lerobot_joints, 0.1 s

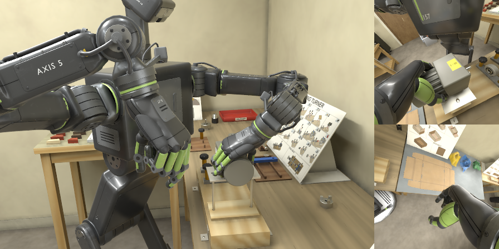R joints 124 69 -97 112 103 -93 28, 386 -301 1168, -33 -10 -94, 90 27 -34, 26, tips 15 18 124, 15 75 126, 7 44 74, -10 40 66, -22 39 60. L joints 86 27 -87 101 128 -89 -59, 309 56 1026, -22 22 -95, 74 67 -1, 62, tips 17 -9 125, 19 -88 125, 3 -84 125, -13 -82 122, -28 -105 102. Torso joints 460. Base. Camera 763 -639 1407, -64 71 -29, 75 65 -5
{"right_j1.pos": 124.1, "right_j2.pos": 69.1, "right_j3.pos": -96.8, "right_j4.pos": 112.3, "right_j5.pos": 102.9, "right_j6.pos": -93.3, "right_j7.pos": 27.5, "right_grip.pos": 27, "right_thumb_x.pos": 15.0, "right_thumb_y.pos": 18.4, "right_thumb_z.pos": 124.2, "right_index_x.pos": 14.8, "right_index_y.pos": 75.4, "right_index_z.pos": 125.8, "right_middle_x.pos": 6.6, "right_middle_y.pos": 43.9, "right_middle_z.pos": 73.9, "right_ring_x.pos": -9.8, "right_ring_y.pos": 40.0, "right_ring_z.pos": 65.8, "right_little_x.pos": -21.5, "right_little_y.pos": 38.8, "right_little_z.pos": 59.6, "left_j1.pos": 85.9, "left_j2.pos": 27.3, "left_j3.pos": -86.8, "left_j4.pos": 100.6, "left_j5.pos": 127.6, "left_j6.pos": -89.4, "left_j7.pos": -58.5, "left_grip.pos": 65, "left_thumb_x.pos": 17.4, "left_thumb_y.pos": -9.0, "left_thumb_z.pos": 124.5, "left_index_x.pos": 19.2, "left_index_y.pos": -87.7, "left_index_z.pos": 125.4, "left_middle_x.pos": 3.4, "left_middle_y.pos": -84.3, "left_middle_z.pos": 125.4, "left_ring_x.pos": -12.9, "left_ring_y.pos": -82.5, "left_ring_z.pos": 121.9, "left_little_x.pos": -28.0, "left_little_y.pos": -104.7, "left_little_z.pos": 102.0, "t1.pos": 460.1, "forward.pos": 0.0, "left.pos": 0.0, "turn_left.pos": 0.0}

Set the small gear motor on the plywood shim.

{"right_j1.pos": 124.2, "right_j2.pos": 69.2, "right_j3.pos": -96.8, "right_j4.pos": 112.5, "right_j5.pos": 102.9, "right_j6.pos": -93.3, "right_j7.pos": 27.5, "right_grip.pos": 27, "right_thumb_x.pos": 15.2, "right_thumb_y.pos": 18.5, "right_thumb_z.pos": 124.2, "right_index_x.pos": 14.8, "right_index_y.pos": 75.2, "right_index_z.pos": 125.8, "right_middle_x.pos": 6.6, "right_middle_y.pos": 43.8, "right_middle_z.pos": 73.5, "right_ring_x.pos": -9.8, "right_ring_y.pos": 40.0, "right_ring_z.pos": 65.5, "right_little_x.pos": -21.4, "right_little_y.pos": 38.8, "right_little_z.pos": 59.6, "left_j1.pos": 85.9, "left_j2.pos": 27.0, "left_j3.pos": -86.7, "left_j4.pos": 100.2, "left_j5.pos": 128.0, "left_j6.pos": -89.9, "left_j7.pos": -58.2, "left_grip.pos": 48, "left_thumb_x.pos": 19.1, "left_thumb_y.pos": -54.1, "left_thumb_z.pos": 112.5, "left_index_x.pos": 20.3, "left_index_y.pos": -63.5, "left_index_z.pos": 123.3, "left_middle_x.pos": 4.3, "left_middle_y.pos": -73.1, "left_middle_z.pos": 123.2, "left_ring_x.pos": -12.6, "left_ring_y.pos": -77.8, "left_ring_z.pos": 120.7, "left_little_x.pos": -28.2, "left_little_y.pos": -102.1, "left_little_z.pos": 103.7, "t1.pos": 460.5, "forward.pos": 0.0, "left.pos": -0.1, "turn_left.pos": 0.0}
